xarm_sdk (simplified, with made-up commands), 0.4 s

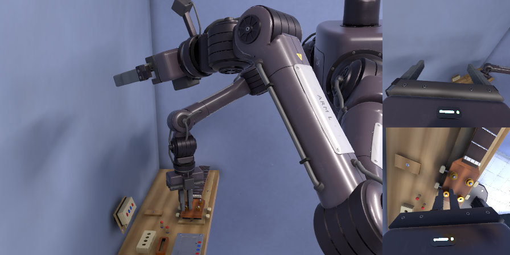R 491 -278 898, 0 0 -100, -88 -47 0, 13. L 473 194 1429, 80 -53 -29, -54 -84 5, 110. Base. Camera 260 1003 1592, 15 -94 -31, -99 -15 -3
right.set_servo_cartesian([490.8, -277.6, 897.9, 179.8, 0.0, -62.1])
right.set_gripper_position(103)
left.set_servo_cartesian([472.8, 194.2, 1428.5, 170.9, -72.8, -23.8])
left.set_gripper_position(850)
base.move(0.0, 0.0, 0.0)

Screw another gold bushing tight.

right.set_servo_cartesian([490.9, -277.2, 897.3, 179.9, -0.1, -117.2])
right.set_gripper_position(56)
left.set_servo_cartesian([472.8, 194.3, 1428.5, 171.0, -72.8, -23.9])
